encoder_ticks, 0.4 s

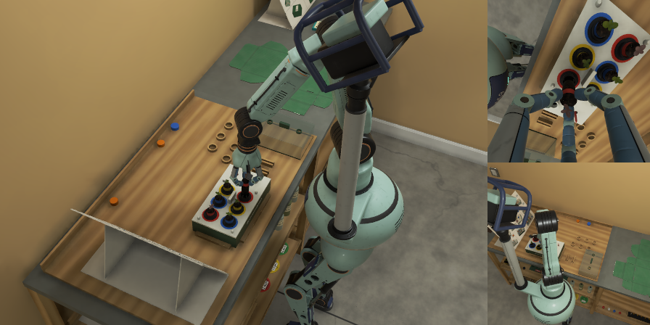R joints -35 5 135 -5 36 38, 269 184 1017, 1 0 -100, 100 1 1, 21, tips 0 -19 146, 16 9 146, -16 9 146. Torso joints 314. Base. Camera -213 1238 2313, 29 -63 -72, -90 -44 2
1655,2110,3579,1991,2454,2480,21,0,-19,146,16,9,146,-16,9,146,314,0,0,2048

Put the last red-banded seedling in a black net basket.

1656,2156,3581,1982,2419,2490,6,0,-10,142,4,3,140,-3,2,140,314,0,0,2048
